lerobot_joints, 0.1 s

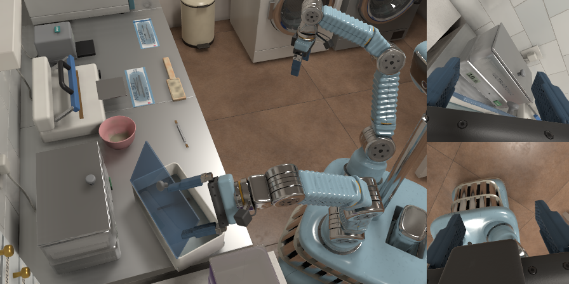R joints -22 10 2 68 -20 110 19, 424 -202 923, 0 0 -100, 0 -100 0, 94. L joints 23 -4 -13 48 -4 49 -145, 406 656 1135, 78 56 -27, 55 -41 73, 94. Torso joints 244. Camera 140 1034 1891, 30 -58 -76, -88 -48 2
{"right_j1.pos": -22.0, "right_j2.pos": 9.9, "right_j3.pos": 2.0, "right_j4.pos": 67.7, "right_j5.pos": -19.8, "right_j6.pos": 109.8, "right_j7.pos": 18.5, "right_grip.pos": 100, "left_j1.pos": 22.6, "left_j2.pos": -3.5, "left_j3.pos": -13.0, "left_j4.pos": 48.4, "left_j5.pos": -3.7, "left_j6.pos": 48.5, "left_j7.pos": -144.9, "left_grip.pos": 100, "t1.pos": 243.7}

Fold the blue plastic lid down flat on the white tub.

{"right_j1.pos": -22.0, "right_j2.pos": 9.9, "right_j3.pos": 2.0, "right_j4.pos": 67.8, "right_j5.pos": -19.8, "right_j6.pos": 109.7, "right_j7.pos": 18.5, "right_grip.pos": 100, "left_j1.pos": 22.0, "left_j2.pos": -8.8, "left_j3.pos": -9.5, "left_j4.pos": 56.6, "left_j5.pos": -9.7, "left_j6.pos": 48.2, "left_j7.pos": -140.7, "left_grip.pos": 100, "t1.pos": 243.7}
